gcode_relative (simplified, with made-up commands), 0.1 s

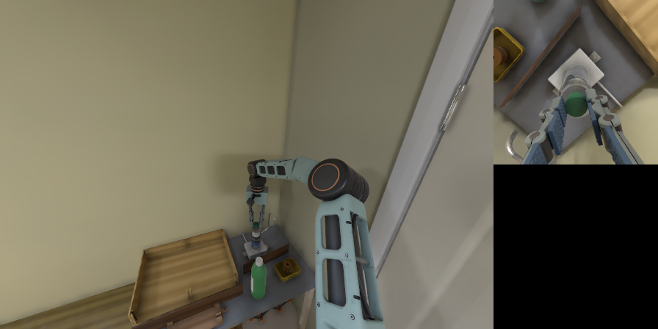R 613 -20 190, 0 0 -100, 28 96 0, 27. Base. Camera 11 121 740, 91 -14 -38, -15 -99 0

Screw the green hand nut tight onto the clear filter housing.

G91 G1 X0.0 Y0.0 Z0.0 A0.0 B0.0 C-6.0 S18.0
